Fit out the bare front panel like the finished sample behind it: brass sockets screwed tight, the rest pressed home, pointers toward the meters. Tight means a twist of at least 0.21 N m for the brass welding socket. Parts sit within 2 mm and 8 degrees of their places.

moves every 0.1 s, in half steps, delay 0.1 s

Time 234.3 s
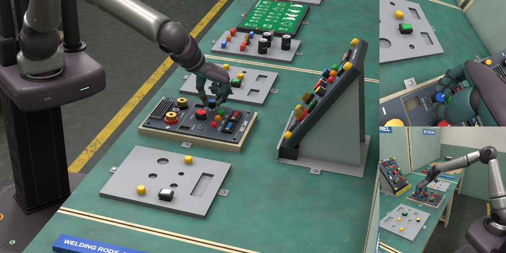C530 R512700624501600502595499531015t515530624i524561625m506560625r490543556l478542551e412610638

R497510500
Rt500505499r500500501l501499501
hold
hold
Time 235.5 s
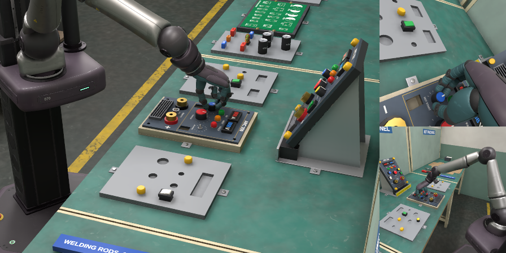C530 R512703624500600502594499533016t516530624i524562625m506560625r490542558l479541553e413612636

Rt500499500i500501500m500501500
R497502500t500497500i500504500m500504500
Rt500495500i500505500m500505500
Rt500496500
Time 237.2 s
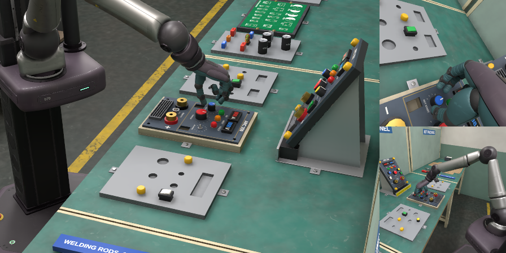C530 R512698628500600502592499539030t515524624i524570625m507570626r490540566l479539559e411610638

R486490619497446500500
R485496629500442500500
R485498632500440500500
R485498635500440500500
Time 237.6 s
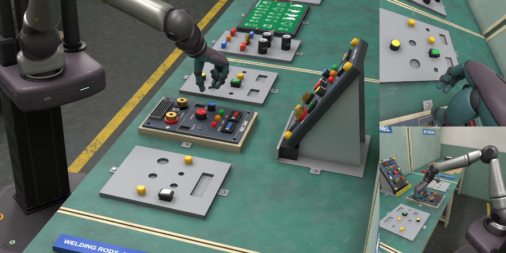C530 R511696643500600500579500561030t515524624i524570625m507570626r490540566l479539559e411609639

R485498635500440500500
R485500632500442500500
R486508616500446500500
R487514598500454500500
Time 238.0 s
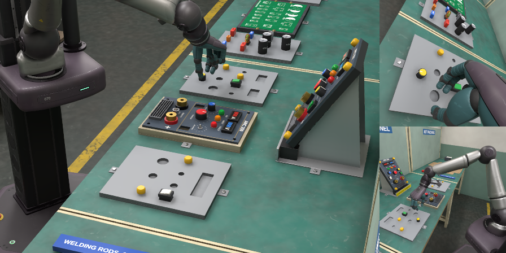C530 R508696667500600500552500585030t515524624i524570625m507570626r490540566l479539559e417610640

R490522568500466500500
R492524543500476500500
R495518523
hold
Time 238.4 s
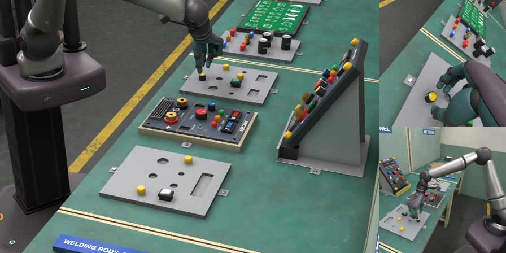C530 R507700678500600500535500594030t515524624i524570625m507570626r490540566l479539559e421613640

hold
hold
hold
R499512501
R500524503t500501500m500499500
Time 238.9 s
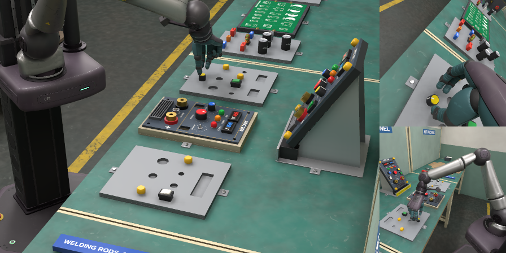C530 R507701679500600500533500594030t515524624i524570625m507570626r490540566l479539559e421613640

R500532503t500505499i500498500m500497499r500500499
R499530501t500504500i500495500m500495500r500500501
R497522500t500504500m500495500
Ri500495500m500495500r500500501
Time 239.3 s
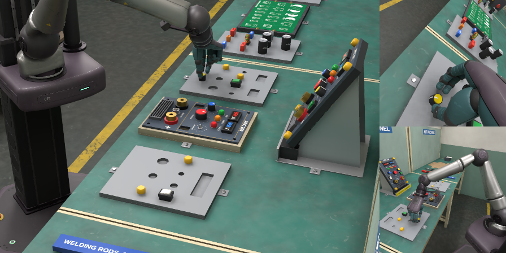C530 R507706679500600500534500594023t515528624i524566625m507566625r490540566l479539559e423615638

R497506500t500503500i500495500m500495500
Rt500503500i500495500m500495500
R497502500t499499500i500495500m500497500
Rt500502499i500499499m500499499
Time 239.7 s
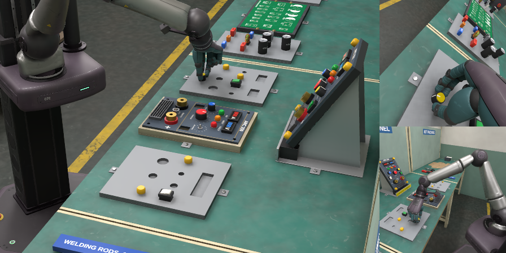C530 R507707679500600500534500594017t515529624i524561626m507561626r490540566l479539559e424615638

Rt500507498i499498499m500498498r500500498l500500499
Rt501513497i499497499m499496498r500500497l500500497
R499494501i499496499r500500497
R499486501i499495498m500495498r500500497l501500497
